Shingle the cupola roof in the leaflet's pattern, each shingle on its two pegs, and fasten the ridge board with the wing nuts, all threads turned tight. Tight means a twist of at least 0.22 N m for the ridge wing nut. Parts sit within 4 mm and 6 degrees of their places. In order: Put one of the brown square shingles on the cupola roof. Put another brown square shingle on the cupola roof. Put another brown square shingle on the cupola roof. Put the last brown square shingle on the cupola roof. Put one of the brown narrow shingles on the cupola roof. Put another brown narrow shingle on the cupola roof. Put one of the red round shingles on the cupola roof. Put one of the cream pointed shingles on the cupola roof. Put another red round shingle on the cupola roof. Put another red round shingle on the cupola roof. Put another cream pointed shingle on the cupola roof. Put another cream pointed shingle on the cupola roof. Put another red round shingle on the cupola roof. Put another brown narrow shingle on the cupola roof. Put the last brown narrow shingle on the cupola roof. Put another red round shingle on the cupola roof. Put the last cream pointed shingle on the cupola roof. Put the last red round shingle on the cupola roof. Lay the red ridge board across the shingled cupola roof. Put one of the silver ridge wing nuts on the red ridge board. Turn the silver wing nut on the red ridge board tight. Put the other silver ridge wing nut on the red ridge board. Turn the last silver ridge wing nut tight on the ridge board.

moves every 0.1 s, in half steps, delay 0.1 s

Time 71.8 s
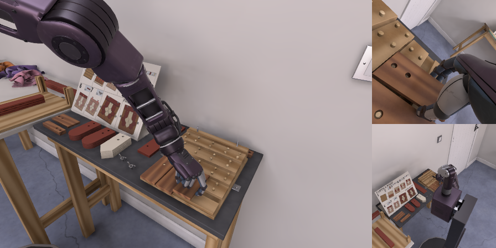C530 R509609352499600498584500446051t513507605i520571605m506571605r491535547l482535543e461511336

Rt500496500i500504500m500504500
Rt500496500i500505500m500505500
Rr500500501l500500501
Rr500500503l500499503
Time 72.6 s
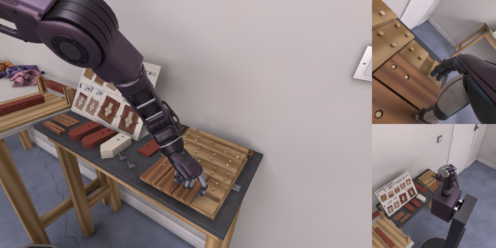C530 R509609352499600498584500446062t512502605i520576605m506576605r491534551l482534546e461511336

R497484500r500500502l500500501e504486498
R492474504
R480470512501494498500r500500501l501500501
R458476528501488498500l501500501
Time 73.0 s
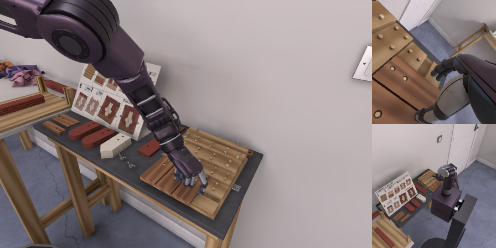C530 R509606352499600498584500446062t512502605i520576605m506576605r491534555l481533548e461509335

R434488545501480498500l500500501
R417496560500476500500l500500501
R410500566502472501500l500500501e501498518
R407500567503472500500
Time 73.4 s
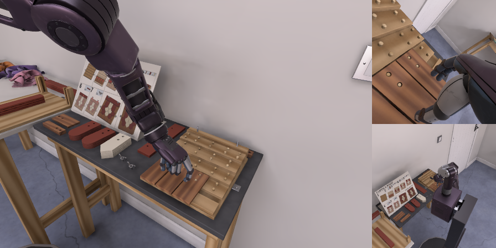C530 R497603361500600498590499457062t512502605i520576605m506576605r491534555l482533549e462506333

R407500567503472500500
R408500565503474500500
R408500565502472501500
R407500567502472501500e492514549
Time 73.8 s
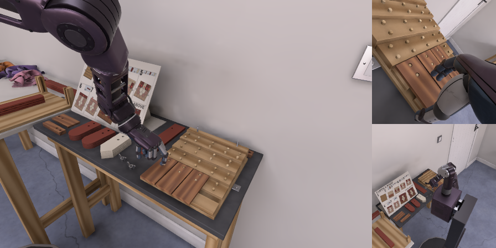C530 R478603374501600500597499475062t512502605i520576605m506576605r491534555l482533549e462507338

R408500565502472501500e488516554
R407500567503472500500e484520556
R408500562503474500500e480522558
R408500565503474500500e477522558
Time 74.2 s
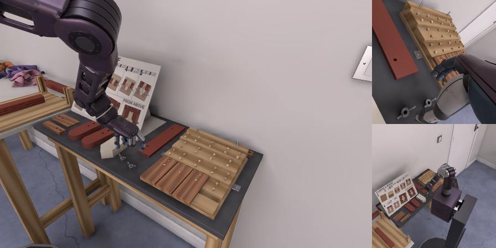C530 R459603388501600502600500496062t512502605i520576605m506576605r491534555l482533549e459511349

R410500566502472501500e472522562
R409500564500472500500e468516566
R408498565502472501500e461506579
R408498565502474501500e456500582
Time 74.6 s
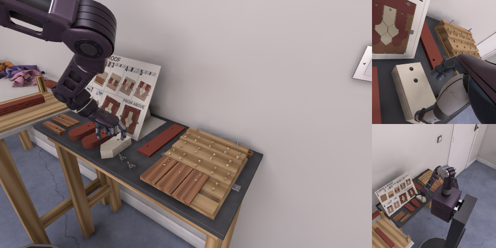C530 R440603402500600503599499515062t512502605i520576605m506576605r491534555l482533549e453515363

R407498567502472501500e450502580
R409500564503472500500e448506569
R411500565503472500500e446512559
R408498565502472501500e444510555
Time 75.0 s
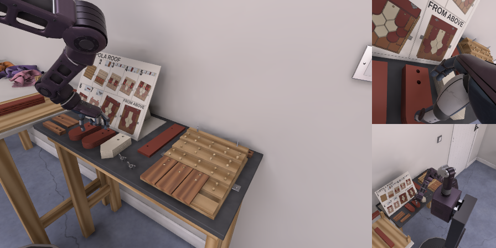C530 R422603416499600504594499534062t512502605i520576605m506576605r491534555l482533549e443516379

R409498564502474501500e442508551
R408498565503472502500e440508547
R408500565503472502500e437508545
R409500564502472501500e435506541
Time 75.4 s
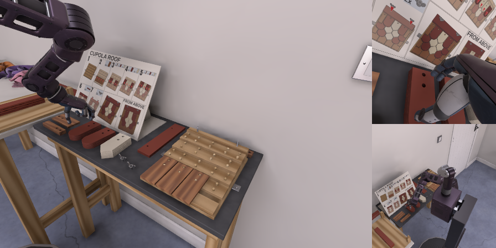C530 R403603429498600505585500553062t512502605i520576605m506576605r491534555l482533549e431518390

R409498564502474501500e433506536
R408498565502472501500e428506533
R408498565502472501500e429506528
R408498565503472502500e427508524
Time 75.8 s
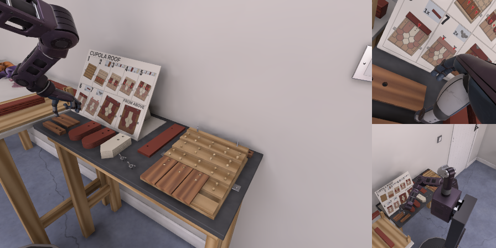C530 R385603443496600505573500568062t512502605i520576605m506576605r491534555l482533549e416519398

R411500562503474502500e434522509
R424498552503476502500e446532498
R446500536502482501500e461532492
R471500521502490501500e481520492
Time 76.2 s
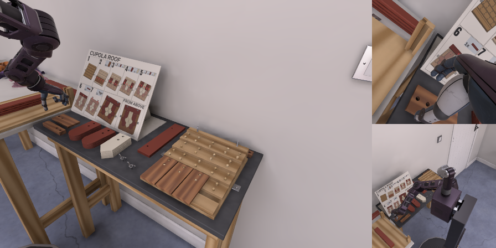C530 R366603456493600505559500581062t512502605i520576605m506576605r491534555l482533549e402523401

R488500509
hold
hold
hold
